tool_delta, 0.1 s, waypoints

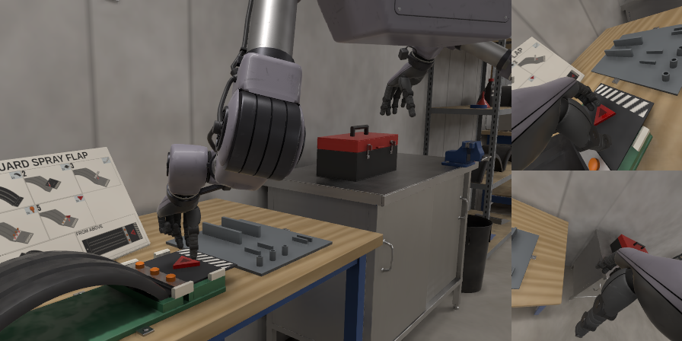R 396 50 1279, 0 100 0, -33 0 94, 96, tips 15 -12 123, 26 105 124, 5 106 125, -16 106 122, -40 102 103. L -141 323 933, 6 100 3, 39 1 -92, 56, tips 15 -11 124, 24 -82 125, 5 -83 126, -11 -40 66, -27 -38 59. Base. Camera 409, 0 17 99, 100 0 0

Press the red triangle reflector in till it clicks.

R500500500 L501500499499500501502t500502500i500500500m500500500r500500499l500500500 B500500500
